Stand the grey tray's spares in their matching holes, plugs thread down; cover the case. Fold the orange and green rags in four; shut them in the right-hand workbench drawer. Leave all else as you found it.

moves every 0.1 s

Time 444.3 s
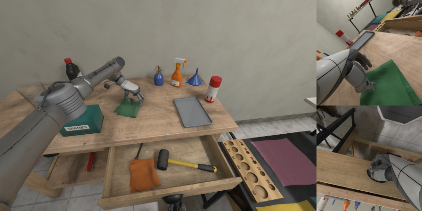C542 R529668287522481596479595524000t528590608i526601615m505591620r486585614e602644242 L464635406503600500401503510050t513482634i526416635m507416636r489457571e428568327 E492542

Rt500501500m500498499 L501500496
Rt500502499 L501504496
Rt500501500i499494500 L501507497
Rt500501499 L500508497
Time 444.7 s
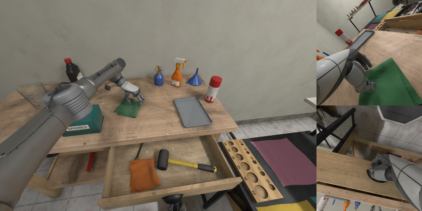C542 R529668287522481596479595524000t528591608i525601615m505591620r485585614e602644242 L464638407503600500401503510050t513482634i526416635m507416636r489457571e432568328 E492542

Rt500500499 L501508495e524509499
Ri500494500 L500508493e516512498
L499507492e510508499
Rt500499500r501489496 L499502493
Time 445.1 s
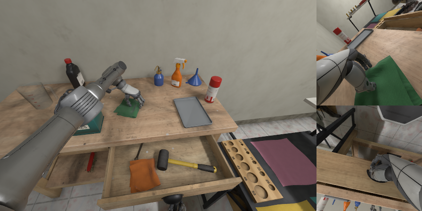C542 R529669287522481596479595524000t528590607i525601616m505591620r485585614e601644242 L464642406503600500401503510050t513482634i526416635m507416635r489457571e440572328 E492542

Rt500500501m501499499
Rt500501499i500494499
Rt500501500
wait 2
Rt500501499r502489496
Rt500501500 Lt500501500m500499500
Rt500501499m501498500 L501497494t499503500i500497500m500497500e488511498
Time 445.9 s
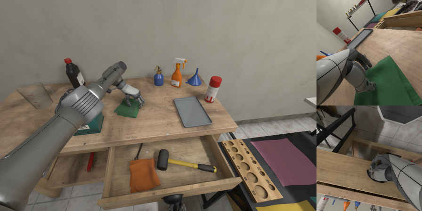C542 R529669287522481596479595524000t527590607i526601615m505591620r486585614e601644242 L463642406503600500401503510050t513482634i526416635m507416636r489457571e440571328 E492542

Rt500501500 Lt500501500i500499500m500499500e480516495
Rt500501499 L500497493t499503500i500496500m500497500
Rt500501500 L501498494t499504500i500496500m500497500
Rt500501499i499495500
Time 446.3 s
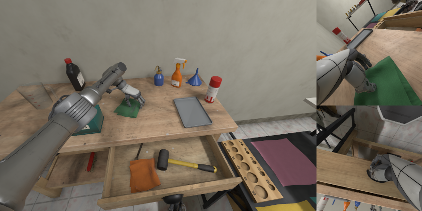C542 R529669288522481596479595524000t528591608i526601615m506591620r486585614e602644242 L464642406502600500401502510057t513485634i526412635m507413636r489457571e434577326 E492542

Rt500499500m500499499 Lm500498500
Rt500500499
Rt500499500
Rt500501499
Ri500494499
